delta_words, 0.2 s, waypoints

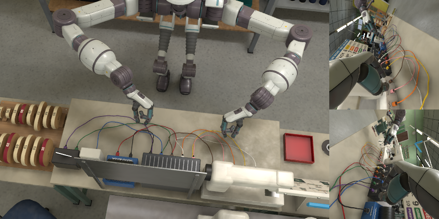R -93 1555 660, -11 79 -60, 95 -10 -30, 9, tips 21 38 153, 23 79 155, 8 54 93. L 348 1597 605, -7 81 -58, 99 11 5, 8, tips 21 -38 153, 24 -78 155, 8 -54 93. Base. Camera 1757, 1 91 42, 100 -1 0

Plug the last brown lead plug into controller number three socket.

R left 50 up 3 away 30 tipaway 1 cw 2 close 1t500500500i500500500m500500500 L right 21 up 12 away 21 ccw 2 open 1t500500500i500500500m500500500 B500500500
